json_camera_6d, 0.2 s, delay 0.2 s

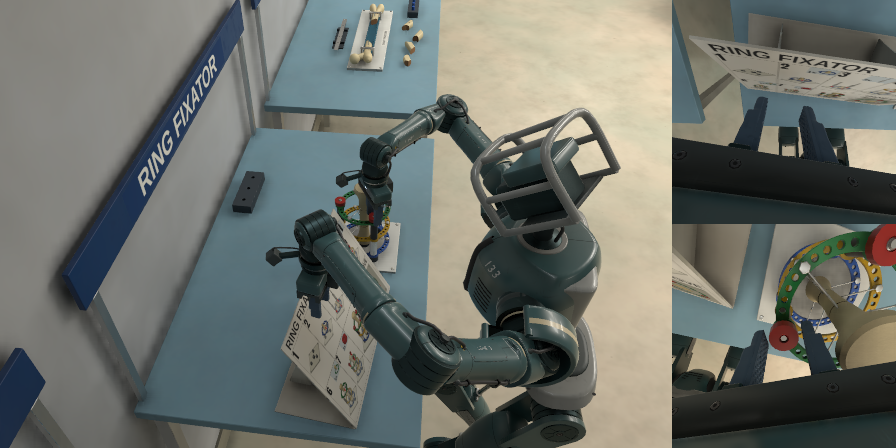R 101 -22 1562, 3 72 70, -35 -65 68, 37. L -32 162 1198, 2 72 69, 33 -66 68, 36. Base. Camera 1245, -3 -72 -69
{"right": {"position": [0.101, -0.022, 1.562], "rotation": [-0.937, 0.262, -0.230, -0.347, -0.646, 0.680], "gripper": 0.037}, "left": {"position": [-0.032, 0.162, 1.198], "rotation": [-0.943, -0.213, 0.255, 0.331, -0.657, 0.677], "gripper": 0.036}, "base": [0.000, 0.000, 0.000]}

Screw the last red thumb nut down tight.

{"right": {"position": [0.101, -0.022, 1.561], "rotation": [-0.257, 0.683, -0.683, -0.966, -0.155, 0.208], "gripper": 0.037}, "left": {"position": [-0.032, 0.162, 1.198], "rotation": [-0.943, -0.213, 0.255, 0.331, -0.657, 0.677], "gripper": 0.036}, "base": [0.000, 0.000, 0.000]}
